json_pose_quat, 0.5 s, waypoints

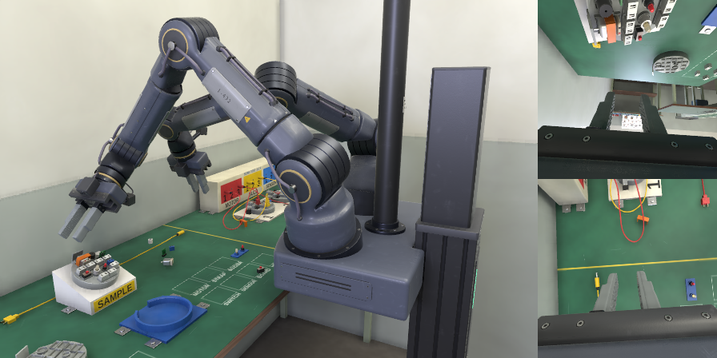R 515 -25 160, 1 -46 -89, -100 -1 0, 26. L 511 398 167, -2 77 -64, -100 -3 0, 34. Base. Camera -246 912 483, 48 -84 -24, -87 -49 -1
{"right": {"position": [0.515, -0.025, 0.160], "rotation": [0.164, 0.692, -0.683, 0.167], "gripper": 0.026}, "left": {"position": [0.511, 0.398, 0.167], "rotation": [0.294, -0.650, 0.632, 0.303], "gripper": 0.034}, "base": [0.000, 0.000, 0.000]}

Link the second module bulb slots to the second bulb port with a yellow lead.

{"right": {"position": [0.592, -0.011, 0.080]}, "left": {"position": [0.592, 0.414, 0.166], "rotation": [0.294, -0.647, 0.635, 0.302]}}
